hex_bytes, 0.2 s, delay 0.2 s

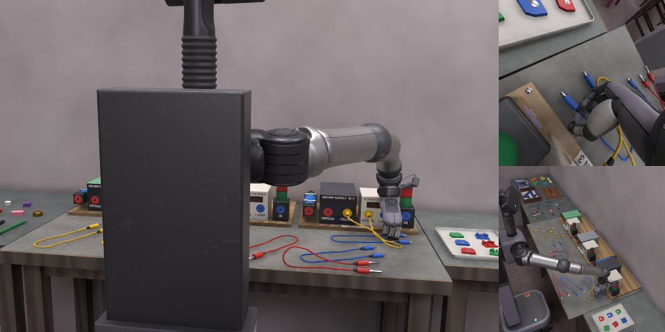R 407 466 1391, 1 91 41, -1 41 -91, 6, tips 14 24 90, 16 49 88, 6 36 60, -9 34 53. Base. Camera 469, 0 19 98, 100 -1 0

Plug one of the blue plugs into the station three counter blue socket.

800800800800800800CA58008008007FA8308127F37FF80E80080080E800800800
